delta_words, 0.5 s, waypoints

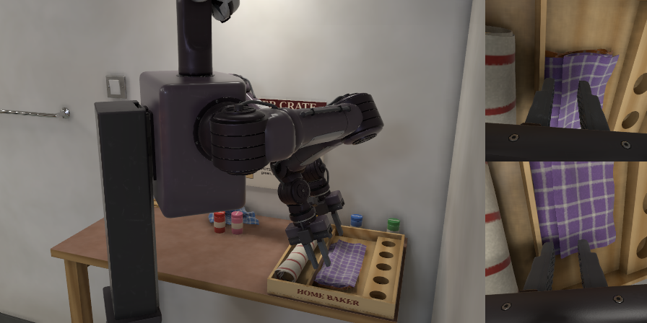R 208 611 1125, 36 92 -13, 86 -39 -33, 24. L 280 611 1315, 37 92 -14, 86 -39 -33, 24. Base. Camera 672, 0 28 96, 100 0 0

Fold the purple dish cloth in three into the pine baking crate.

R left 6 up 55 near 2 tipaway 5 tipleft 14 L left 2 up 56 away 5 tipaway 5 tipleft 14 B500500500
